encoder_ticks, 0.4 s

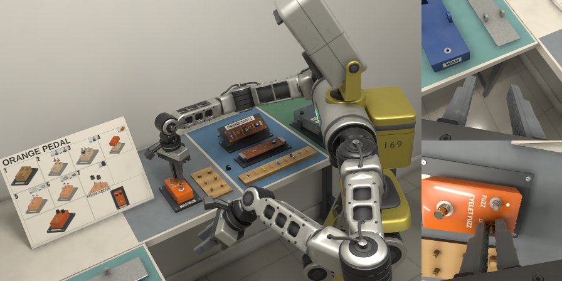R joints 72 19 -68 60 -113 95 -16, 567 -146 62, 0 0 -100, 79 -61 0, 10. L joints 82 84 -90 137 -136 55 60, 438 277 162, 73 -10 -68, -14 -99 0, 39. Torso joints 431. Base. Camera 255 1098 982, 12 -84 -53, -99 -6 -14
2868,2265,1277,2728,766,3129,1868,10,2987,3008,1022,3612,502,2677,2729,39,431,0,0,2048

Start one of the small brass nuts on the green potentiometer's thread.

2835,2250,1350,2727,705,3162,2470,8,2987,3008,1022,3612,502,2677,2729,39,431,0,0,2048
